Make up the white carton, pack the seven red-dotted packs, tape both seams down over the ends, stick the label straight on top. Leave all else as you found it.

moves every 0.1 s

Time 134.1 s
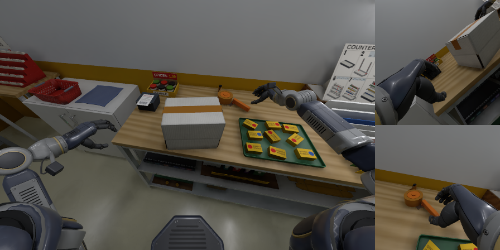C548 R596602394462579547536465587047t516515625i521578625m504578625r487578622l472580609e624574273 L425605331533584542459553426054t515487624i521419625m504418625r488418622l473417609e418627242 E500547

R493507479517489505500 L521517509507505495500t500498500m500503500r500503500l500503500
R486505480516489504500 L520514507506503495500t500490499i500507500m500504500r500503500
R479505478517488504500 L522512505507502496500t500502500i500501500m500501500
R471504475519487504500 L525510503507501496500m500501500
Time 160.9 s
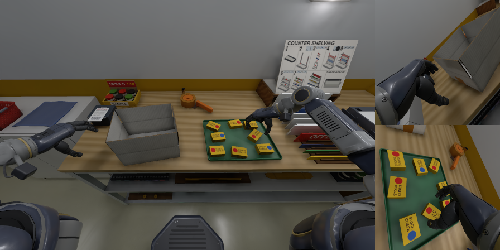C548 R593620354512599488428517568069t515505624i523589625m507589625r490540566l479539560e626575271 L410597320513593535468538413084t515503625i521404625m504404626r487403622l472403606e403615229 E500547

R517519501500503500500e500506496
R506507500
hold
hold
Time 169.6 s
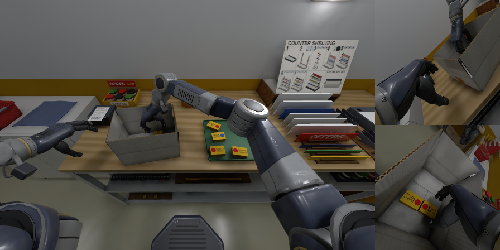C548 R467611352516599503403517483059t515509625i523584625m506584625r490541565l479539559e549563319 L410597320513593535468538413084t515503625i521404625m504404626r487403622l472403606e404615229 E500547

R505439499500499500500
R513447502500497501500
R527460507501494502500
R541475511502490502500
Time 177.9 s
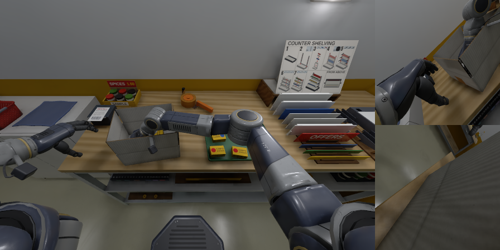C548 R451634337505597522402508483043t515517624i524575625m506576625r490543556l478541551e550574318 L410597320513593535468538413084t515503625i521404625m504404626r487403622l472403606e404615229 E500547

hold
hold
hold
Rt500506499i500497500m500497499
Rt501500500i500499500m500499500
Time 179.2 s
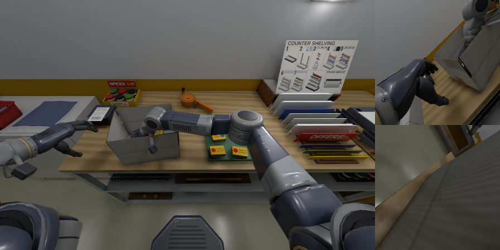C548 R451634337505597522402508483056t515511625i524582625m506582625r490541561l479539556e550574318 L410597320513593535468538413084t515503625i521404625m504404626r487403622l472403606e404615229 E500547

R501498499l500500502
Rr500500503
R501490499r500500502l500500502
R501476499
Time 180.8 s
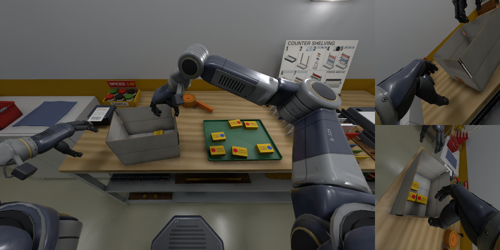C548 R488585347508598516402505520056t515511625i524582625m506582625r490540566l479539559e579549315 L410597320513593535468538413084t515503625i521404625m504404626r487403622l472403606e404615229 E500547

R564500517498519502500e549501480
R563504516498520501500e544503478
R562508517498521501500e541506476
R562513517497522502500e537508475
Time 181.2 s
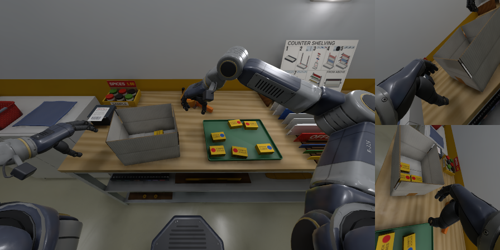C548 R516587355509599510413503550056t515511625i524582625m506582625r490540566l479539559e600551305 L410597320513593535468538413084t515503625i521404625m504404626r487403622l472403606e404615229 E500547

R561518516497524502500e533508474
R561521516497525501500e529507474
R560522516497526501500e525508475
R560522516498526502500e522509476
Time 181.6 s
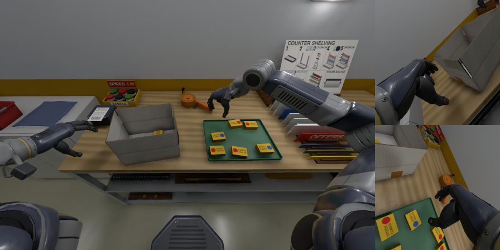C548 R543597362508600501439504579056t515511625i524582625m506582625r490540566l479539559e614554293 L410597320513593535468538413084t515503625i521404625m504404626r487403622l472403606e404615229 E500547

R560522516498526502500e518510478
R560522516498526502500e514509481
R560522516498525502500e511509484
R561521517498525502500e508507488
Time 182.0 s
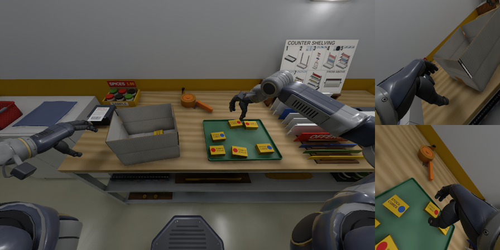C548 R570607370504600495474506596056t515511625i524582625m506582625r490540566l479539559e621559284 L410597320513593535468538413084t515503625i521404625m504404626r487403622l472403606e403615229 E500547

R559526516497524501500e505509491
R554531514498521501500e502515496
R544532511499515501500e501517497
R532528508499510500500e500512498
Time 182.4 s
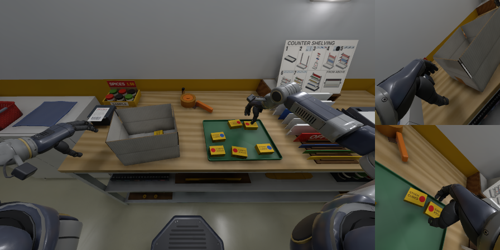C548 R591621376499600491502509600056t515511625i524582625m506582625r490540566l479539559e622565281 L410597320513593535468538413084t515503625i521404625m504404626r487403622l472403606e403615229 E500547

R518518504500505500500
R506507501
hold
hold
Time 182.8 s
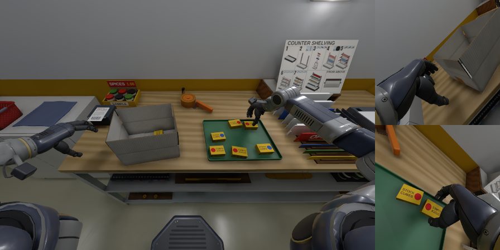C548 R595624377499600491505509599056t515511625i524582625m506582625r490540566l479539559e622567281 L410597320513593535468538413084t515503625i521404625m504404626r487403622l472403606e403615229 E500547

hold
hold
R499499499
hold
R499499499
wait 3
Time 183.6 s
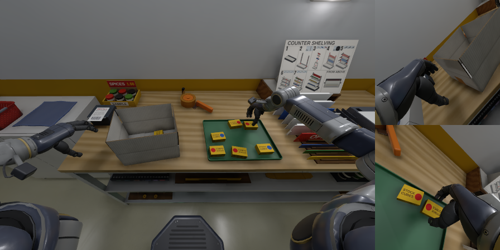C548 R594624377499600491505509599056t515511625i524582625m506582625r490540566l479539559e622567281 L410597320513593535468538413084t515503625i521404625m504404626r487403622l472403606e403615229 E500547

R500512501500498500500t500503500i500499500m500498500
R501524503500497500500t500507499i500496500m500496499r500500498l500500499
R501524502500498500500t500502500i500499500m500499500r499500500l500499500
R500517500r500500501l500500501
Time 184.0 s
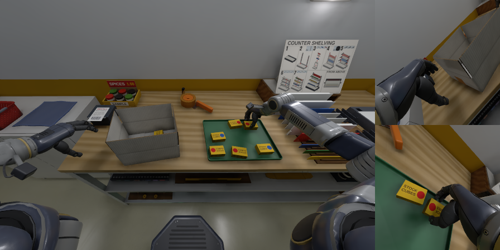C548 R594633378499600491502509600050t515515624i524580625m506580625r490540565l479539559e621572282 L410597320513593535468538413084t515503625i521404625m504404626r487403622l472403606e403615229 E500547

R500508499l500500501
Rt500499500
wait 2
R500500499t500504500i500496500m500496500
Rt500505500i500495500m500495500
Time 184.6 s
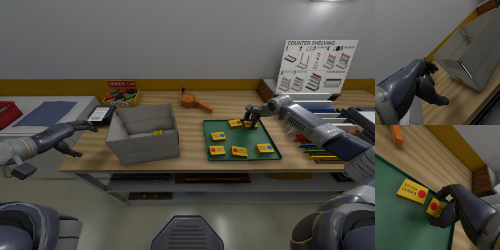C548 R594634378500600491502509600051t515514624i524580625m506580625r490540566l479539560e621573282 L410597320513593535468538413084t515503625i521404625m504404626r487403622l472403606e403615229 E500547

Rt500505500i500495500m500495500
Rt500501500i500499500m500499500
Rt500505499i500498500m500498499r500500499l500500499
Rt500510499i499496500m500496499r500500497l501500497
Rt500511498i499495499
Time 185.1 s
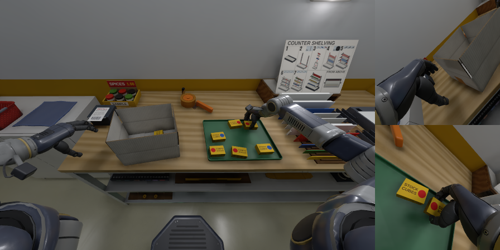C548 R594634378500600491502509600044t515517624i524577626m506577625r490540564l479539558e621573282 L410597320513593535468538413084t515503625i521404625m504404626r487403622l472403606e403615229 E500547

Rt501512498i499493499m500494499r500500497l501501497
Rm500493498r500500497l501500497
Rr500500497l500500498
Rr500500497l500500498
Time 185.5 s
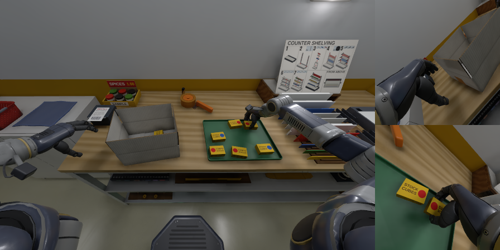C548 R594634378500600491502509600043t515518624i523576625m506576625r491540561l479539555e621573282 L410597320513593535468538413084t515503625i521404625m504404626r487403622l472403606e403615229 E500547

R499496499
R495479498500499500500m500494499r500501497l500501498e502487500
R489461497500497500500e502479502
R477452494500493500500e501476503
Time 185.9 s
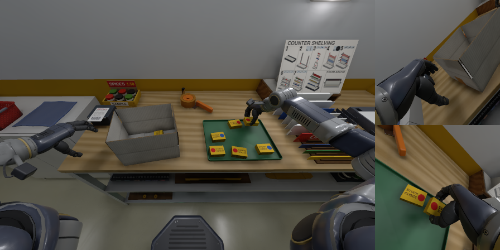C548 R591623377500600491498509600043t515518624i523576625m507576625r491541558l479540553e621568282 L410597320513593535468538413084t515503625i521404625m504404626r487403622l472403606e403615229 E500547

R463452492500489500500r499501499l500501498e498476507
R454459490500484500500e495481510
R448466489500480500500e492486512
R445470489500478500500i500494499r500501499e489489516
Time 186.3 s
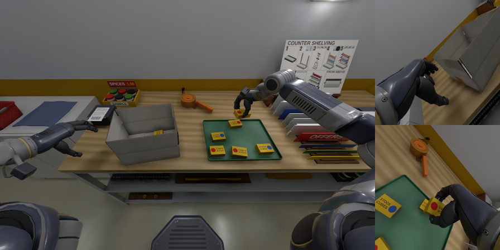C548 R570606373502600492472509596043t515518624i524576625m507576625r490541557l478541551e620559286 L410597320513593535468538413084t515503625i521404625m504404626r487403622l472403606e403615229 E500547

R445472489500477500500e486492519
R444473488500477500500e484491520
R444473488500477500500e481491522
R444472488500477501500e477491524
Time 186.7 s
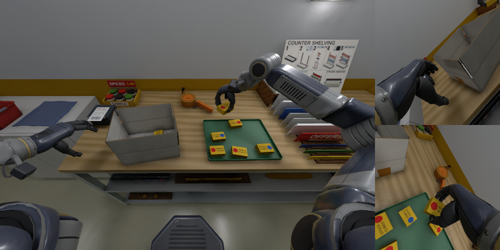C548 R545593368506600493440509580043t515518624i524576625m507576625r490542556l478541551e613555295 L410597320513593535468538413084t515503625i521404625m504404626r487403622l472403606e403615229 E500547

R444472488500477501500e473492526
R444473488500477500500e469490526
R444473488500477500500e464489526
R444477487500477500500e461493525
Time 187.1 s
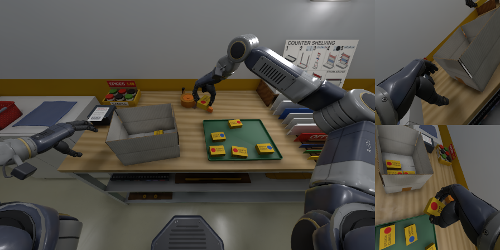C548 R519582363508600495416509553043t515518624i524576625m507576625r490542556l478541551e599550306 L410597320513593535468538413084t515503625i521404625m504404626r487403622l472403606e404615229 E500547

R443480487500478501500e457493524
R442488487500480501500e455495521
R441495487500482500500e452498518
R440500487500482500500e449500515
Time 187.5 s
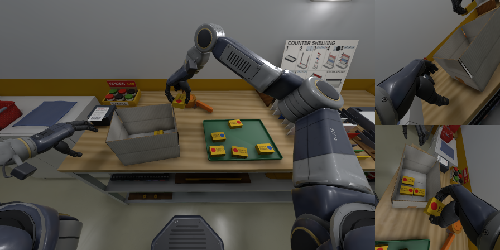C548 R493578358509600497404509525043t515518624i524576625m507576625r490542556l478541551e579548315 L410597320513593535468538413084t515503625i521404625m504404626r487403622l472403606e404615229 E500547

R439503487500483501500e446501512
R440505487500483501500e443503508
R441506487501483500500e441503502
R443508487501484500500e441503496
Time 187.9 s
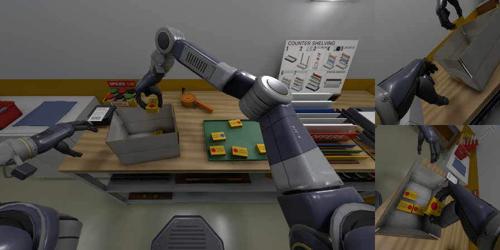C548 R466581352509600500400509498043t515518624i524576625m507576625r490542556l478541551e554549318 L410597320513593535468538413084t515503625i521404625m504404626r487403622l472403606e404615229 E500547

R448511488501486501500
R460521490501489501500
R473531493500492501500
R487541497500496501500
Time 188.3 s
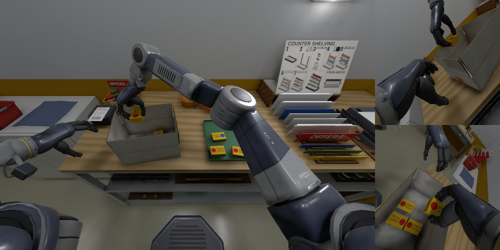C548 R449592349509600501402509483043t515518624i524576625m507576625r490542556l478541551e534553316 L410597320513593535468538413084t515503625i521404625m504404626r487403622l472403606e404615229 E500547

R497549498e501525502
R501553499e506526502
R501553499e503527500
R501551498
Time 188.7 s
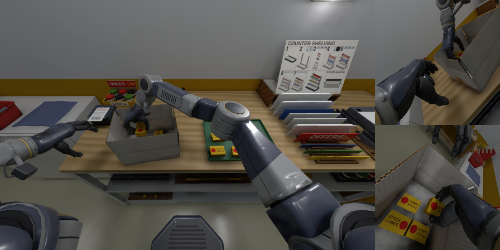C548 R449616349508600501402509483043t515518624i524576625m507576625r490542556l478541551e535565316 L410597320513593535468538413084t515503625i521404625m504404626r487403622l472403606e404615229 E500547

R501546498
R501536499
R501526499
R501516499
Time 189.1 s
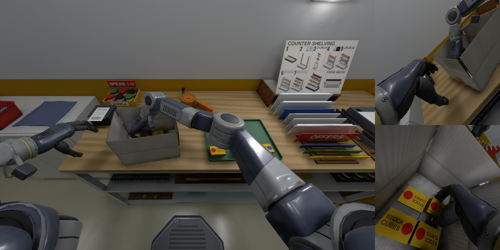C548 R449632349508600501402508483043t515518624i524576625m507576625r490542556l478541551e535574314 L410597320513593535468538413084t515503625i521404625m504404626r487403622l472403606e404615229 E500547

R501508499
R501503499
hold
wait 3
R502498498
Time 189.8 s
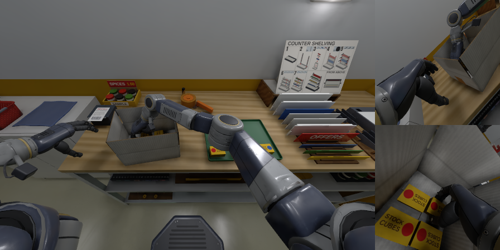C548 R449633349508600501402508483043t515518624i524576625m507576625r490542556l478541551e534576314 L410597320513593535468538413084t515503625i521404625m504404626r487403622l472403606e404615229 E500547

R503498498
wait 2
R501499499
hold
Rt501506500i500497500m499497500
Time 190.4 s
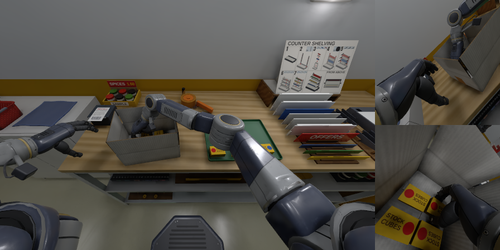C548 R449633349508600501402508483043t515518624i524576625m507576625r490542556l478541551e535576314 L410597320513593535468538413084t515503625i521404625m504404626r487403622l472403606e404615229 E500547

Rt501500500i500499500m500499500
Rt500499500i500502500m500501500
Rt500498500i500503500m500503500
Rt500497500i500504500m500504500
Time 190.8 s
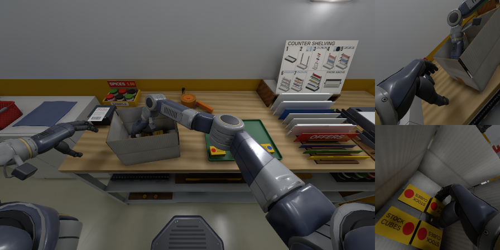C548 R449633349508600501402508483047t516515624i524578625m507578626r490542556l478541551e535576314 L410597320513593535468538413084t515503625i521404625m504404626r487403622l472403606e404615229 E500547

Rt499492500i500507500m500508500r500499502l500499501
Ri500506500r500497503l500498505
Rr500499506l500499504
Rr500500504
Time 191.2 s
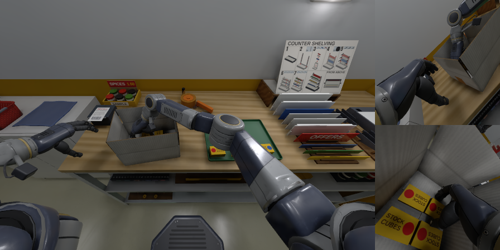C548 R449633349508600501402508483061t515509624i524585625m507585626r490540560l478540555e535576314 L410597320513593535468538413084t515503625i521404625m504404626r487403622l472403606e404615229 E500547

Rr500499503l501500502
Rr500500502
Rr500500502l500500502
R502495499r500500502l500500502
R501486499t500499500r500500502
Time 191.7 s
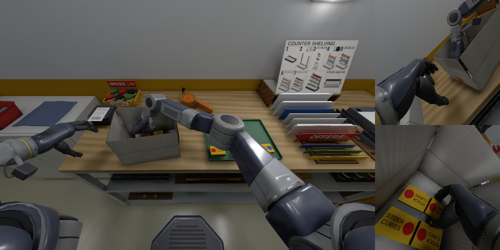C548 R449632349508600501402508483062t515508624i524585625m507585626r490540564l478540557e535575314 L410597320513593535468538413084t515503625i521404625m504404626r487403622l472403606e404615229 E500547

R501473499l500500502e500483504
R501459498
R501449498
R501443499r500500501
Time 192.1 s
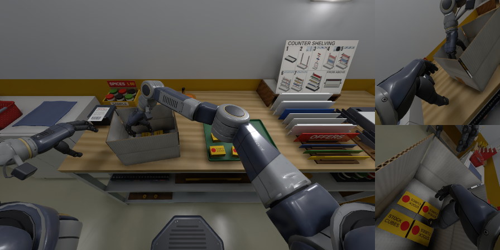C548 R449616349508600501402508483063t515508624i524585625m507585626r490540565l478540559e536566316 L410597320513593535468538413084t515503625i521404625m504404626r487403622l472403606e404615229 E500547

R501441499
R501441499e490466497
R502449499
R501462498
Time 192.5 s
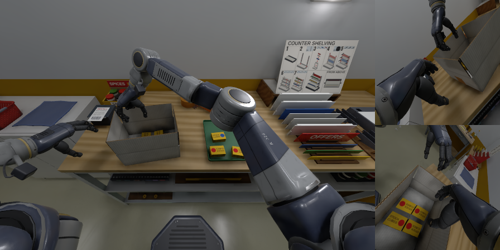C548 R449591349508600501402508483063t515508624i524585625m507585626r490540566l478540559e534553315 L410597320513593535468538413084t515503625i521404625m504404626r487403622l472403606e404615229 E500547

R501477498
hold
hold
hold
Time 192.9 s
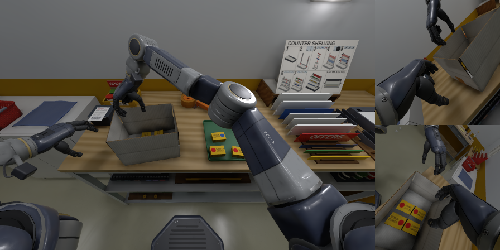C548 R449585349508600501402508483063t515508624i524585625m507585626r490540566l478540559e532550314 L410597320513593535468538413084t515503625i521404625m504404626r487403622l472403606e404615229 E500547

hold
hold
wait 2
R530500505501500500500t500492500i499509500m500509500
R558499512502500500500t500486500i499514500m500514500
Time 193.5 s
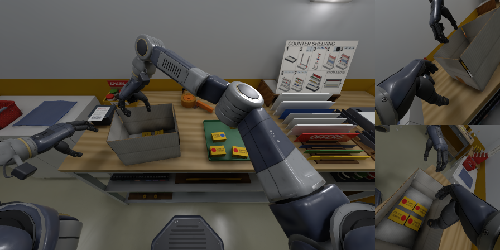C548 R458585351509600503402509483073t515503625i524591626m507591626r490540566l478540559e538551316 L410597320513593535468538413084t515503625i521404625m504404626r487403622l472403606e405615229 E500547

R570498516503500501500t500488500i500512500e562505512
R569499515e559504504
R566499513502500500500e552504500
R564499513502500500500e548506496
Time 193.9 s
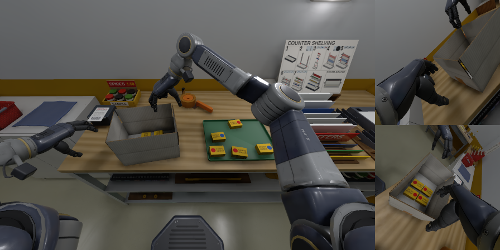C548 R487585358507600507402508483091t515494624i524600626m507599626r490540566l478540559e564553319 L410597320513593535468538413084t515503625i521404625m504404626r487403622l472403606e404615229 E500547

R565501514502500500500e546507492
R565504514502501500500e544506489
R564509514503501500500e541509487
R562515513503500500500e536514486
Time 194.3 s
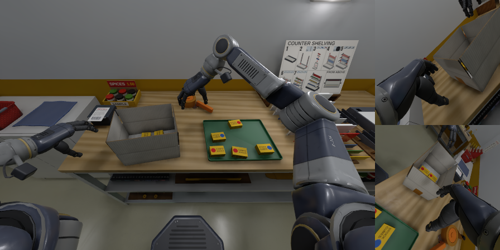C548 R515588365507599511401508485091t515494624i524600626m507599626r490540566l478540559e585557314 L410597320513593535468538413084t515503625i521404625m504404626r487403622l472403606e404615229 E500547

R561523513503500500500e533515485
R559527513503500500500
R558528513503500500500
R559529512503500500500e522515484
